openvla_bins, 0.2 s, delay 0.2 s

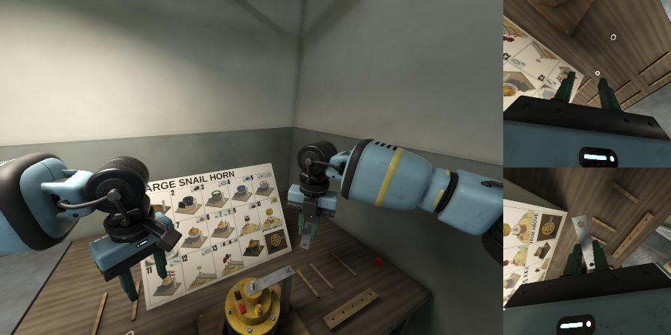R 150 171 481, 0 94 35, 91 14 -38, 21. L -199 219 343, -1 94 34, -60 27 -75, 44. Base. Camera 465, 0 -94 -34

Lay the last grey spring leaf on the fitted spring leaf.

94 127 100 129 175 145 30 128 128 128 128 128 128 101 128 128 128
